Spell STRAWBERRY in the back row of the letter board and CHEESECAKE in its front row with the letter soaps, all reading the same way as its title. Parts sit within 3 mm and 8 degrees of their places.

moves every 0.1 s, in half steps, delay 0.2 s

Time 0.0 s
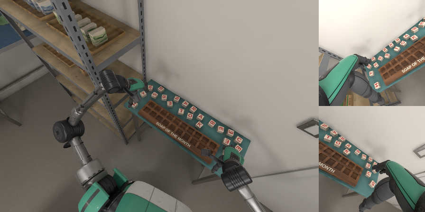C559 R574662281500600501562499578096t515488623i521606624m504606625r487607622l472604602e603644194 L483646346500600499438499422096t515512623i521394624m504394625r487393622l472396602e410655307

hold
R499494498 L499494498
R498482496e499494503 L498482496e504494505
R498468496502500499500e497484503 L497468495502500499500e507484506
R497454497e495472503 L496456495e505470502
R496448495e492466502 L496448495e508462503
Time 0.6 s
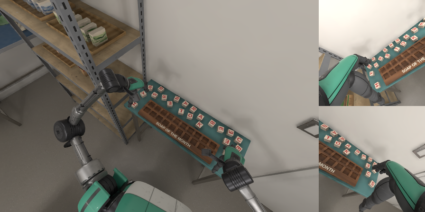C559 R574660281500600501562499578096t515488623i521606624m504606625r487607622l472604602e603644194 L483643346500600499438499422096t515512623i521394624m504394625r487393622l472396602e410654308

R499442498e489458501 L499442498e512456501
R500456500e492462497 L501456502e506460499
R502462499e491462495 L500460500500500500500e501462497
R500458500e490458493 L500458500e500458496
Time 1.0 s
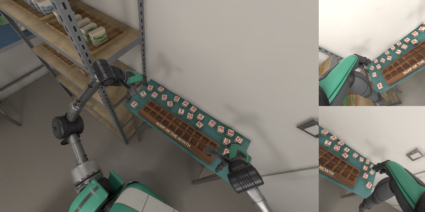C559 R574649280500600502562498578096t515488623i521606624m504606625r487607622l472604602e601637194 L482632345500600500438500422096t515512623i521394624m504394625r487393622l472396602e412646308

R500458500e490458493 L500458500e503460497
R500460500e492462497 L500460500e505462497
R501458502e491460495 L502458499e505460497
R501462502e491462495 L503462501e503462497
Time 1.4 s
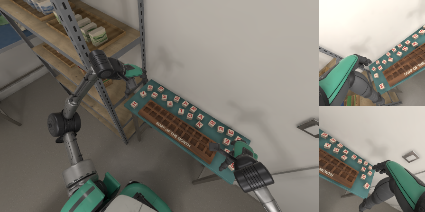C559 R574642280500600501562499578096t515488623i521606624m504606625r487607622l472604602e599629193 L482625345500600500438500422096t515512623i521394624m504394625r487393622l472396602e413638308

R500468500e494466496 L501466502e504468498
R500462500e494464496 L500462500e506466499
R500454500e491456495 L500456500e505458497
R500460500e491458495 L500460500e505460497
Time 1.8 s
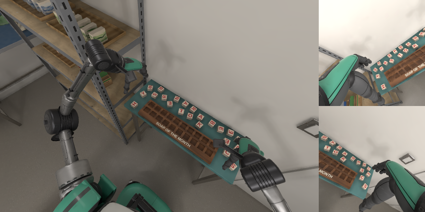C559 R574633281500600501562499578096t515488623i521606624m504606625r487607622l472604602e598621193 L482616346500600500438500422096t515512623i521394624m504394625r487393622l472396602e414631307

R500466500e494466496 L501464502e506468499
R503466501e495466498 L503464503498500501500e512468501
R503464503e495462498 L503464503e509466500
R503470501498500501500e496464495 L501470502e504470498
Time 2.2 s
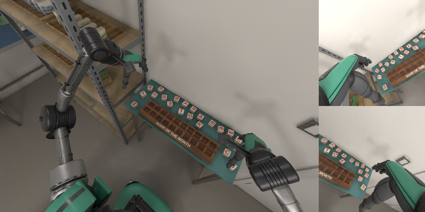C559 R574625281500600502562499578096t515488623i521606624m504606625r487607622l472604602e596613192 L482608346500600500438500422096t515512623i521394624m504394625r487393622l472396602e415624307

R500482500 L500482500e508488503
L500494500e511502506
R501500502
hold
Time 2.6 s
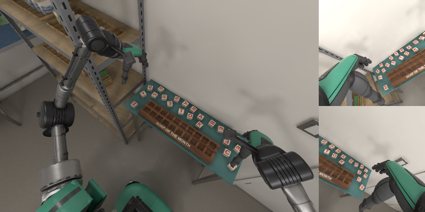C559 R574620281500600501562500578096t515488623i521606624m504606625r487607622l472604602e595606191 L482603346500600499438499422096t515512623i521394624m504394625r487393622l472396602e416618307

hold
hold
L489510505502496504500
L475528514504492509500
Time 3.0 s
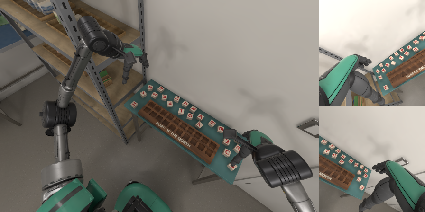C559 R574620281500600501562500578096t515488623i521606624m504606625r487607622l472604602e595606191 L483604346500600499438499422096t515512623i521394624m504394625r487393622l472396602e417619307

L457550522507486515500
L444566526509484520500
L433578527509482524500
L426582521508482527500
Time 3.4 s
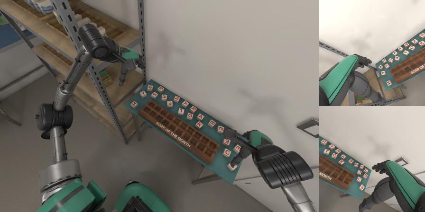C559 R574620281500600501562500578096t515488623i521606624m504606625r487607622l472604602e595606191 L477611349492600502444498417096t515512623i521394624m504394625r487393622l472396602e413621306

L423582514508484527500
L422580507508486527500
L421578501506488528500
L421578495504490529500
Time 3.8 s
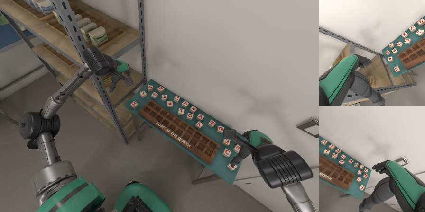C559 R574620281500600501562500578096t515488623i521606624m504606625r487607622l472604602e595606191 L461628354474596506454493411096t515512623i521394624m504394625r487393622l472396602e401625300

L419576487503490530500
L420574480500492529500
L421572473500494529500
L421568468499496527500e456484439
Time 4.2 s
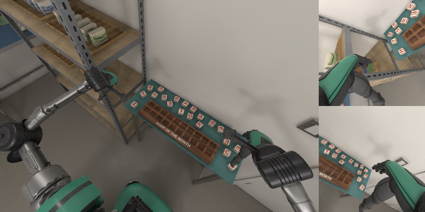C559 R574620281500600501562500578096t515488623i521606624m504606625r487607622l472604602e595606191 L446641353456590507462489408096t515512623i521394624m504394625r487393622l472396602e388625289

L422564461497496526500
L426560455497498526500
R500500500 L432556452496500524500
L441546454494500520500
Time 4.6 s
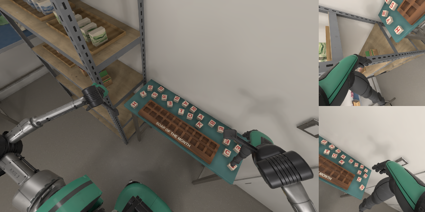C559 R574620281500600501562500578096t515488623i521606624m504606625r487607622l472604602e595606191 L427657345438578504469480407096t515512623i521394624m504394625r487393622l472396602e379621276

L456532463495500513500
L473520475495500509500
L488508488
hold
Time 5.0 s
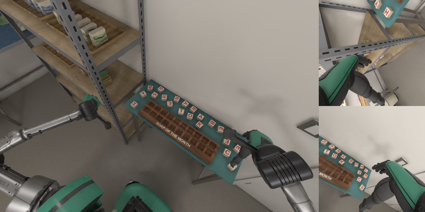C559 R574620281500600501562500578096t515488623i521606624m504606625r487607622l472604602e595606191 L416665336429570502471474408096t515512623i521394624m504394625r487393622l472396602e374616265

L500498500
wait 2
B504504503
B510511509
B518520517
